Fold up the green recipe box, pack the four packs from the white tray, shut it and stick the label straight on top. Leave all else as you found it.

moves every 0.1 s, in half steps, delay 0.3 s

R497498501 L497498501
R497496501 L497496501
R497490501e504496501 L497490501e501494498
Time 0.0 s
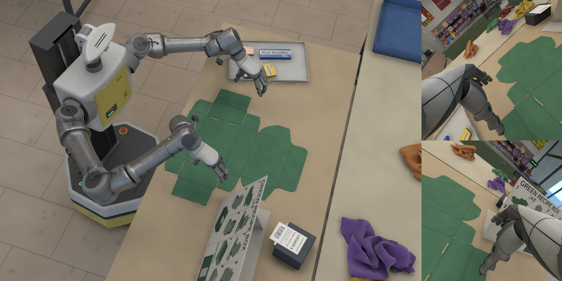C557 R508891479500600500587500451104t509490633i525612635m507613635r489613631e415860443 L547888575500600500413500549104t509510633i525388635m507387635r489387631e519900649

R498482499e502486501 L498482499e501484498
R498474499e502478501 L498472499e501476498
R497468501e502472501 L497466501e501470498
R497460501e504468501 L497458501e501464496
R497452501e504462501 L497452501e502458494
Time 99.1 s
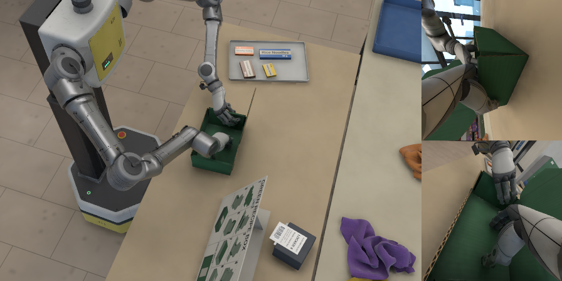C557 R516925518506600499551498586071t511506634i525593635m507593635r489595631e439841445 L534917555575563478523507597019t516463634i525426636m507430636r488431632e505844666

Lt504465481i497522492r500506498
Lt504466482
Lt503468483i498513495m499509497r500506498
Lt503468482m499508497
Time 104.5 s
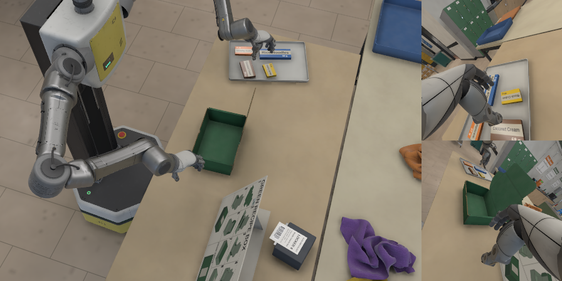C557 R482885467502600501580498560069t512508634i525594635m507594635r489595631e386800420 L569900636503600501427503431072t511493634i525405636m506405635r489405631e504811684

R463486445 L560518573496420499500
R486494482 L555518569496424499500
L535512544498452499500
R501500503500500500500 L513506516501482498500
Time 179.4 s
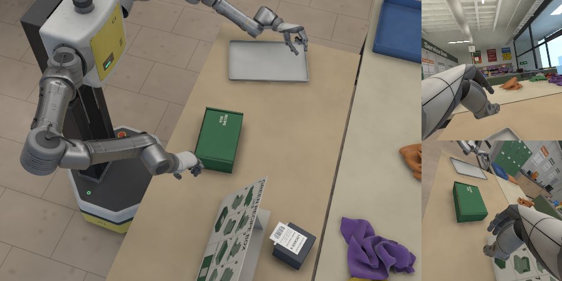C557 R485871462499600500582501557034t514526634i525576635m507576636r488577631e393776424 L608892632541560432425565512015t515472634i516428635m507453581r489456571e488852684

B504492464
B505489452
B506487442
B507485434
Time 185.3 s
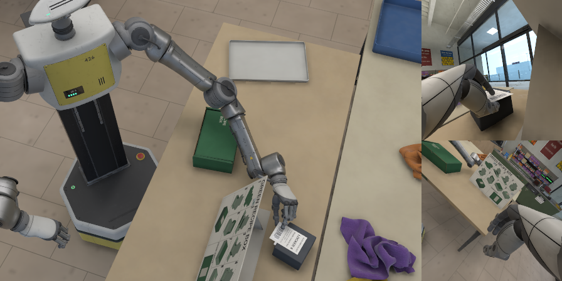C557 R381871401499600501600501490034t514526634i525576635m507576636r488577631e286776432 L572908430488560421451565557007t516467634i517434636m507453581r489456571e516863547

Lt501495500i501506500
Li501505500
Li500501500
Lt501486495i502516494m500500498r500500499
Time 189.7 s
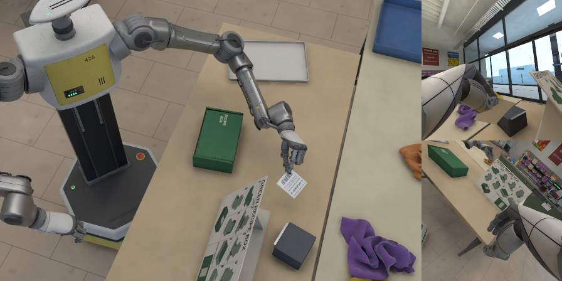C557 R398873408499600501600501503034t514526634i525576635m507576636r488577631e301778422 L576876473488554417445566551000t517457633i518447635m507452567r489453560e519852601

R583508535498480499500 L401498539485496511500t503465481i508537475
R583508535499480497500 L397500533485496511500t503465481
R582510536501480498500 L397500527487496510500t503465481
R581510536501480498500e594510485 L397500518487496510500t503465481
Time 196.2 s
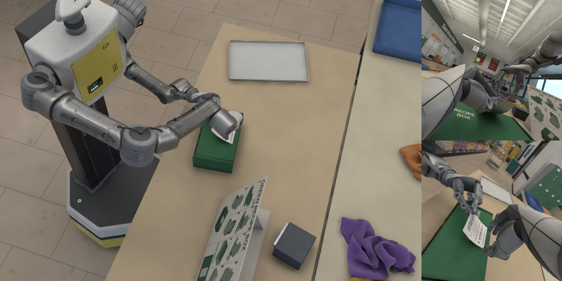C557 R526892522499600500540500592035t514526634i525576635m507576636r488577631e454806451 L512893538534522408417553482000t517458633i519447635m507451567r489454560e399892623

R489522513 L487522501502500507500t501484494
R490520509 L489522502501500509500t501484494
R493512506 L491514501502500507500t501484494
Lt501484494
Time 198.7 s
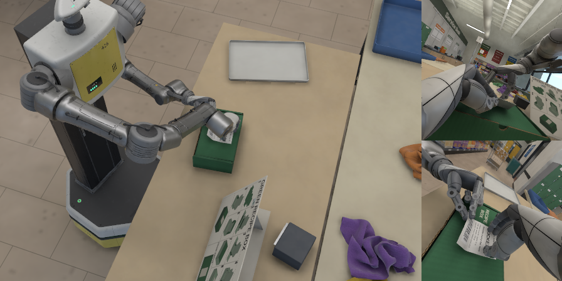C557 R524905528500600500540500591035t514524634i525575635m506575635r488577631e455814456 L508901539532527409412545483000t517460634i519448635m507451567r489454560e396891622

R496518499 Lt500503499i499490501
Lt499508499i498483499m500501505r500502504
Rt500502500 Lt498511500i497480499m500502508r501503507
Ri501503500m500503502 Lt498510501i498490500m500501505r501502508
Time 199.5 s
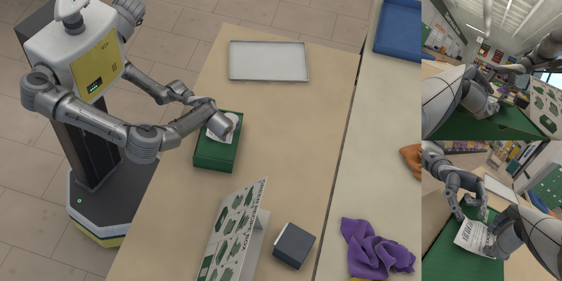C557 R524905528500600500541500591035t514525634i525576635m507576635r488577631e455814456 L508901538532527409412545483015t515471634i516429635m507453574r489456569e396892622

Lr500500501
Ri499500501 Lt500499501
Ri499500500m500505502 Lt501495500
Lt501494500
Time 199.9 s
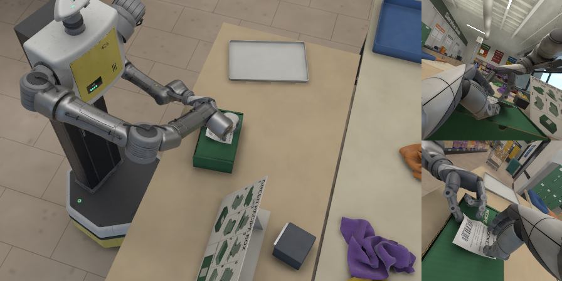C557 R524905528500600500540500591036t514525634i525578636m506575635r488577631e455814456 L508901539532527409412545483017t514475634i517431636m507453580r489456571e396891622

Rt500503500 Lt501495500
Ri499499500
hold
Rm500505502
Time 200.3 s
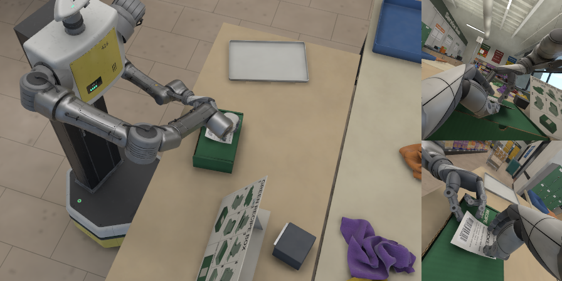C557 R524905528500600500540500592035t514525634i525578636m506576635r488577631e455814456 L508901539532527409412545483011t515469634i517431636m507453580r489457571e396891622

Rt500502499i500498500
Rm500506502
hold
Ri500498500
Rt501503500m501506503
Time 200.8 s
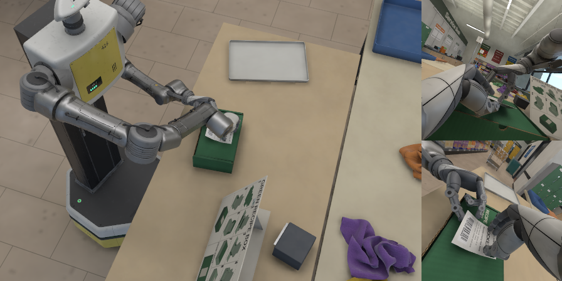C557 R524905528500600500540499592035t514525634i525577636m506575635r488577631e455814456 L508901539532527409412545483010t516468635i517431636m507453580r489457571e396891622

Ri500497500 L502500501
Rm501507503
hold
hold
L493498502t500502500i500498500
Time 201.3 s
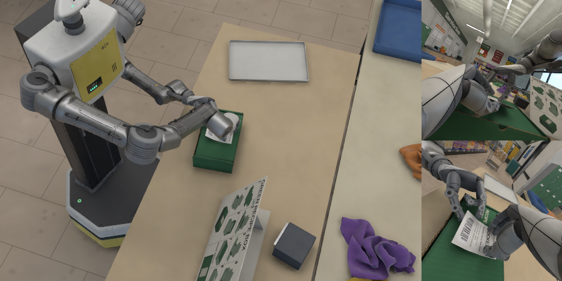C557 R524905528501600501540499591035t514525634i525577636m507575635r488577631e455814455 L508901539532527409412545483010t516468635i517431636m507453580r489457571e396892622

Ri500497499 L488496504t499505500i500494500
Rt501504500i500496499m500508503 L483496506t499509500i500491500
L483496506
Ri500501500 L482496508
L481494510
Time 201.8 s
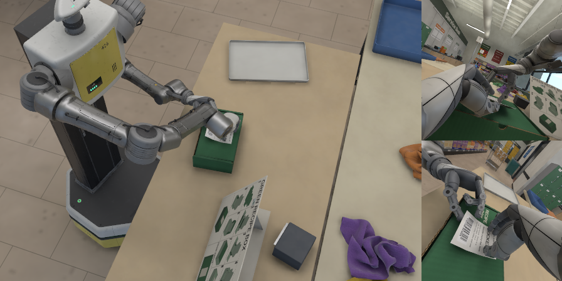C557 R524905528501600501541499591034t514525634i525576635m507576635r488577631e455814455 L507901539532527409412545483015t515471635i517428636m507452580r489457571e394890623

L480492514
Rt500502500 L479488520
L482478534
L488468547
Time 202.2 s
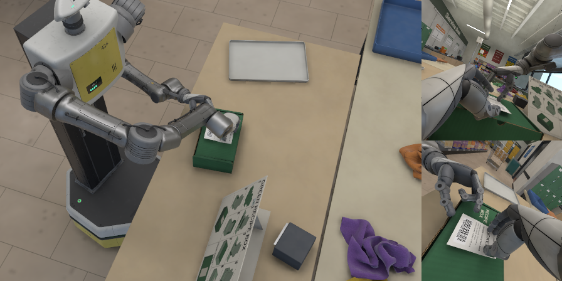C557 R524905528501600500540500591034t514526634i525575635m507576635r488577631e455814456 L503900541532527409412545483023t514477635i517422636m507452580r489457571e390888625

L495460558
L499458564
Rm500508503 L505456571
L511452575
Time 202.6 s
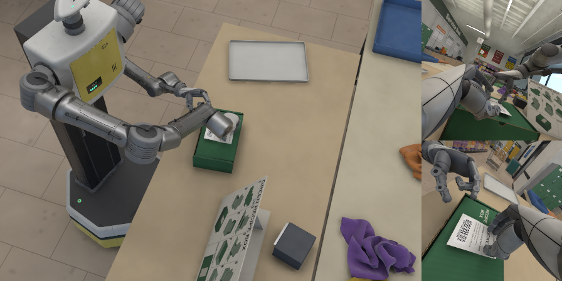C557 R524905528501600500540500591034t514526634i525575635m507576635r488577631e455814456 L500895549532527409412545483023t514477635i517422636m507452580r489457571e387883634

L514450579
L512454573
L509470544
Rt500501500 L502488516
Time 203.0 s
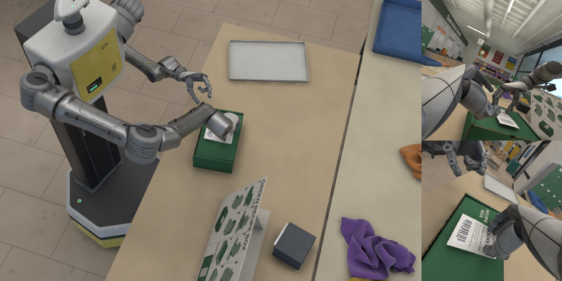C557 R524905528501600500540500592034t514526634i525575635m506576635r488577631e455814456 L501885564531527409412545483023t514477635i517422636m507452580r489457571e388875648

L500498500
hold
hold
hold
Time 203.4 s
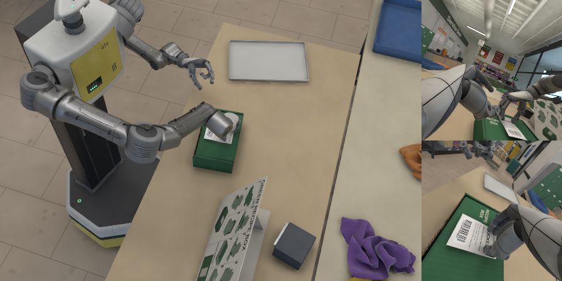C557 R524905528501600500540500591034t514526634i525575635m506576635r488577631e455814456 L502880572531527409412545483023t514477635i517422636m507452580r489457571e389871653

R494502500
R491490501 L500500500
R474484507
R455484510t500499500
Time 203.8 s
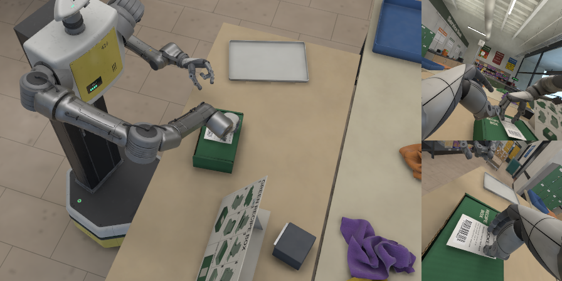C557 R524905528501600500540500592034t514526634i525575635m506576635r488577631e455813455 L502880572531527409412545483023t514477635i517422636m507452580r489457571e388872653

R451496509m500495498e499472491
R462512504m500493498e501490498
R477522504m500494498e501510503
R490524503m500497499e500516504
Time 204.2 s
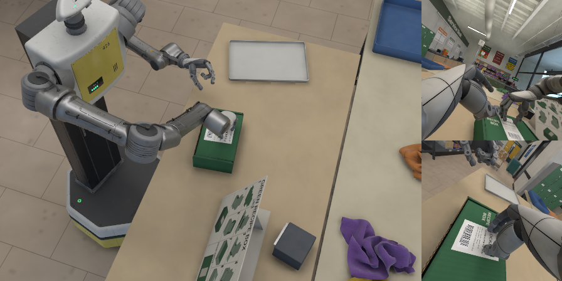C557 R518903529500600500540500591037t515526634i525575635m506584638r488577631e455807453 L503880572531527409412545483023t514477635i517422636m507452580r489457571e388872653

R496520500e500514504
hold
R495506496
R493494497i500501500
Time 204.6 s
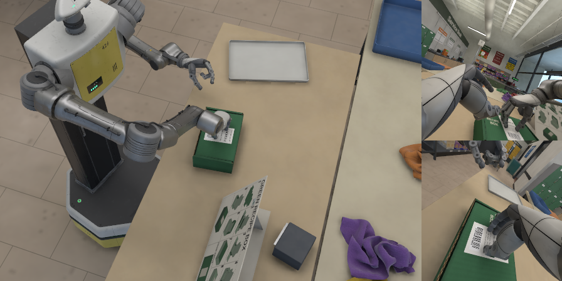C557 R515905530500600500540500591034t514525634i525575635m506576635r488577631e455807454 L503880572531527409412545483023t514477635i517422636m507453580r489457571e388871653

R480484501
R464480505e498470493
R454490508e495480490
R456504509e492502486
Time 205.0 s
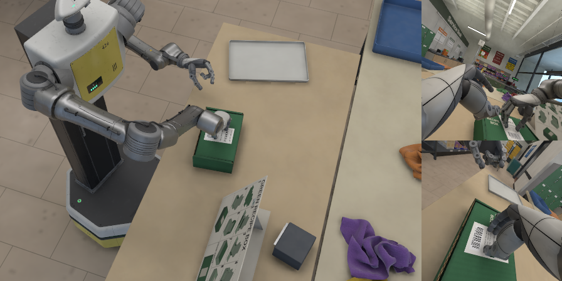C557 R514905530500600500540500592035t514525634i525576635m506577635r488577631e455806453 L503880572531527409412545483023t514477635i517422636m507452580r489457571e388871653

R472518506e495520492
R486524503e498524499
R496522500e502522505
R496516499e502512505
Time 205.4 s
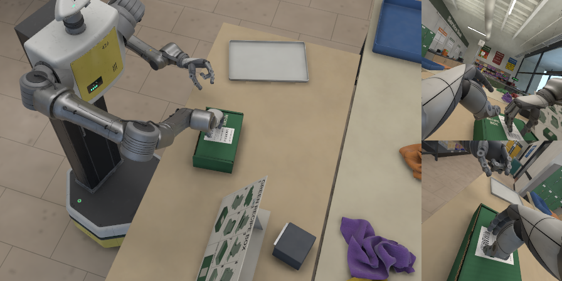C557 R506904531500600500540500592035t514525634i525576635m506576635r488577631e453805450 L502880572531527409412545483023t514477635i517422636m507453580r489457571e388871653

R496510499e501506503
R495500496e499498497
R494482493i500500501e498480495
R494460487e495460490
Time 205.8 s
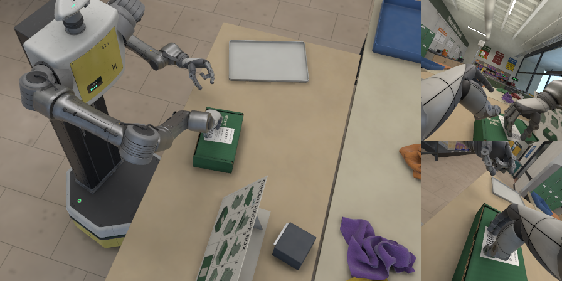C557 R506906532500600500540500592035t514525634i525576635m506575635r488577631e453806450 L502880572531527409412545483023t514477635i517422636m507452580r489457571e388871653

R493442478e492444486
R489444472e488440482
R492460482e493460491
R494486493e498484499
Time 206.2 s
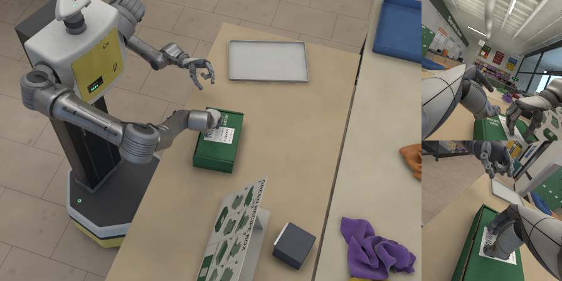C557 R506901530500600500540500591035t514525634i525577636m506576635r488577631e452800448 L503880572531527409412545483023t514477635i517422636m507452580r489457571e388871653

R498496499e501494503
Re501498503
hold
hold
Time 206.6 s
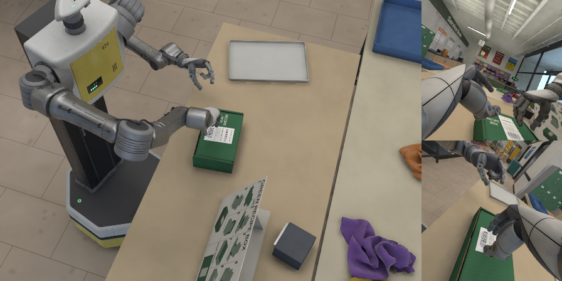C557 R505894526500600500540500592035t514525634i525576636m506576635r488577631e451794446 L503880572531527409412545483023t514477635i517422636m507452580r489457571e388871653

R487470467t500499500i500501500m500501500r500501500 L501492509
R479444434t499495500i500504500m500504500r500505500 L504486517t500504500i500496500
R473434416502504501500t499492500i500508500m500508500r500508500 L505484521t499507500i500493500
R468440412502508501500t498490500i500510500m500510500r500510500 L505484521t499510500i500490500
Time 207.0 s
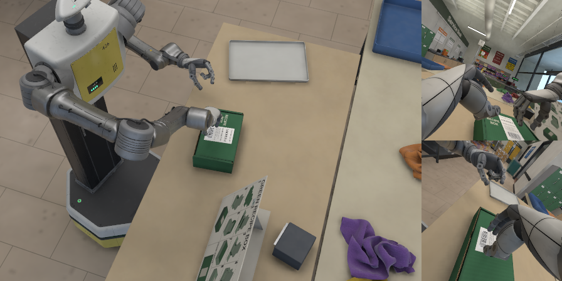C557 R505894526500600500540500592035t514525634i525576636m506576635r488577631e450792445 L503880572531527409412545483023t514477635i517422636m507452580r489457571e389871653

R467450410503514499500t498489500i500511500m500511500r500511500 L508484523t498511500i499489500
R466460405503520497500t498489500i500511500m500511500r500511500e425464434 L508484523t498511500i499489500
R466466401505524498500t498489500i500511500m500511500r500511500e418474434 L507484522t498511499i500489499
R464468400506526496500t498489500i500511500m500511500r500511500e408484432 L507484522t498511499i500489499
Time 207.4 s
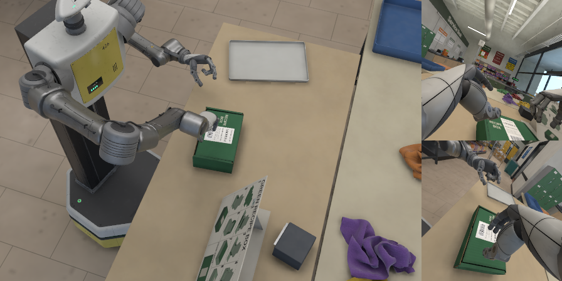C557 R500881509500600501544499590053t513517634i525586636m506586636r488586631e437781431 L505877577531527409412545483036t513485635i517414636m507453580r489457571e390868658

R463470402506526496500t499490500i500509500m500509500r500509500e406492438 L507484520t499508499
R465470409505524498500t499494499i500505499e411492448 L505484519i500495500
R478482442504516500500e444492472 L501490513
R491494479
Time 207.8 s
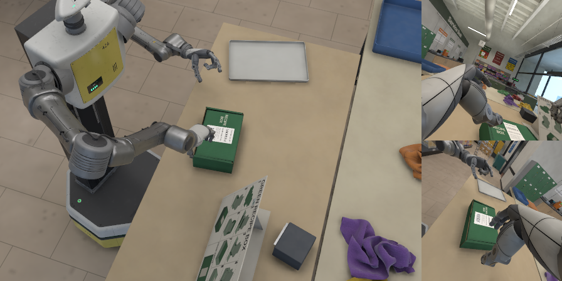C557 R494874488504600505559494580081t511503634i525600636m507600636r488601631e418777417 L507874581531527409412545483057t511498634i516399635m507453580r489457571e392865662

L501500503
hold
hold
hold
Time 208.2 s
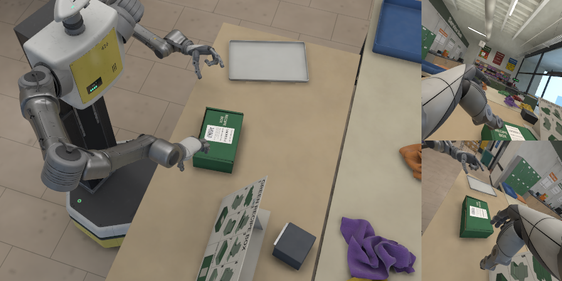C557 R490871478506600507566491574089t510499633i525603635m507603636r488604631e410776413 L507872583531527409412545483061t510501633i516396635m507453580r489457571e392864663

R495498502 L494498500
hold
hold
hold
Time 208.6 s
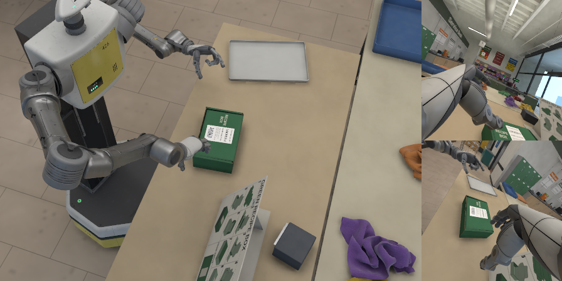C557 R490871478505600507566491574089t510498633i525603635m507603636r488604631e410776413 L508873584531527409412545483061t510501633i516396635m507453580r489457571e392864663

R497500501
hold
hold
hold
hold
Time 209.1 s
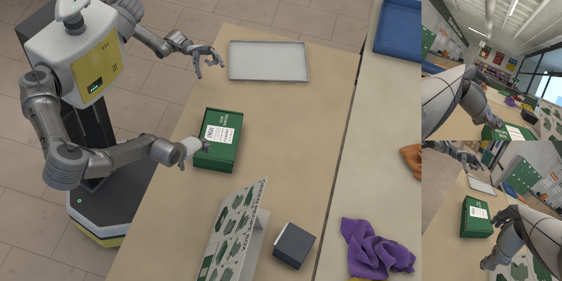C557 R490871478505600507566492574089t510498633i525603635m507603636r488604631e410777413 L507873584531527409412545483061t510501633i516396635m507453580r489457571e392864663

hold
hold
hold
hold
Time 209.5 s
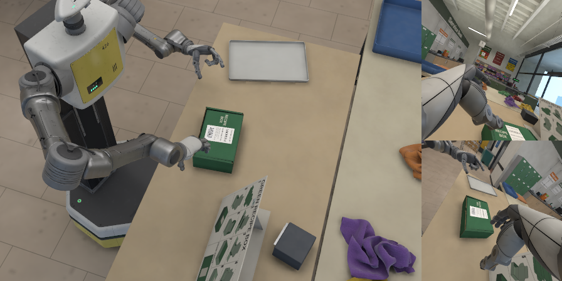C557 R490871478505600507566492574089t510498633i525603635m507603636r488604631e410777413 L507873584531527409412545483061t510501633i516396635m507453580r489457571e392864663

hold
hold
hold
hold
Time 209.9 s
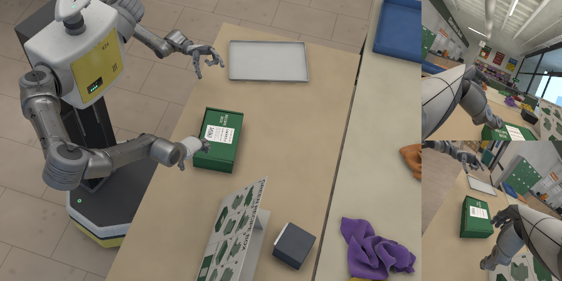C557 R490871478505600507566492574089t510498633i525603635m507603636r488604631e410777413 L507873584531527409412545483061t510501633i516396635m507453580r489457571e392864663

done
